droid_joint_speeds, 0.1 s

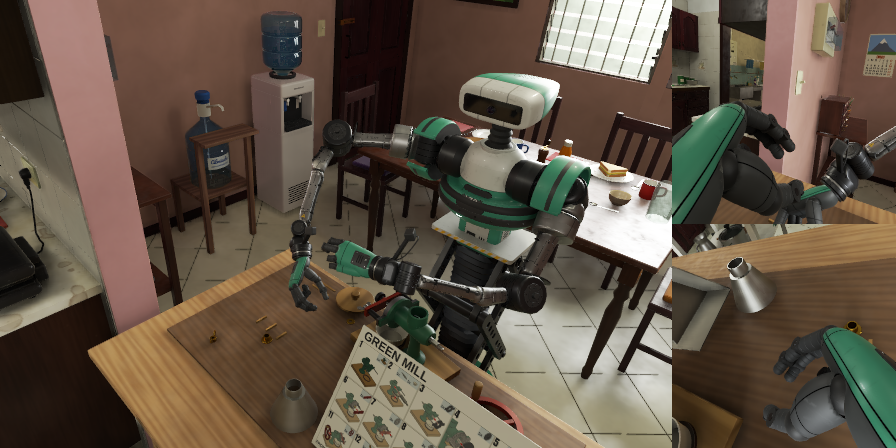R joints 101 55 -138 87 0 21 158, 516 -203 113, -16 77 -61, 97 0 -26, 33, tips 15 23 125, 24 71 126, 6 71 125, -10 40 66, -22 39 60. L joints 48 8 -35 77 97 -53 -15, 516 -138 323, -28 -81 -52, -65 56 -52, 30, tips 15 -24 125, 23 -69 126, 6 -70 126, -10 -40 66, -21 -39 60. Torso joints 348. Base. Camera 1264 553 1026, -62 -58 -52, -70 71 4

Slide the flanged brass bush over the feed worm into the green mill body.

[-0.01, -0.29, -0.03, -0.46, -0.23, 0.16, -0.23, 0.66, 0.000, 0.000, 0.000, 0.000, 0.000, 0.000, 0.000, 0.000, 0.000, 0.000, 0.000, 0.000, 0.000, 0.000, 0.000, 0.00, 0.00, 0.00, 0.00, 0.00, 0.00, 0.00, 0.69, 0.000, 0.000, 0.000, 0.000, 0.000, 0.000, 0.000, 0.000, 0.000, 0.000, 0.000, 0.000, 0.000, 0.000, 0.000, 0.000, 0.000, 0.000, 0.00]
